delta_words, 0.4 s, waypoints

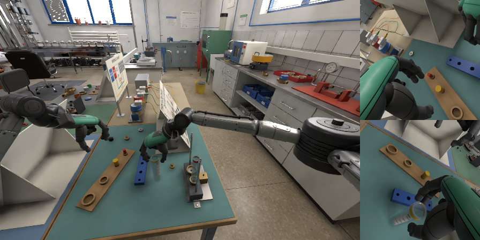R -93 415 362, -3 100 0, -99 -3 16, 43, tips 15 18 124, 24 75 126, 6 76 125, -10 41 66, -22 39 59. L -299 339 368, 0 100 0, -39 0 -92, 52, tips 15 -14 125, 24 -81 125, 6 -80 126, -10 -40 66, -21 -39 59. Base. Head -8 29. Camera 539, 1 54 84, 100 -1 0

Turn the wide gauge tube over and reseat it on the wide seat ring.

R down 2 tipaway 0 close 7t500506500i500494500m500495500l500501500 L right 0t500500500m500499500r500500500l499499499 B500500500
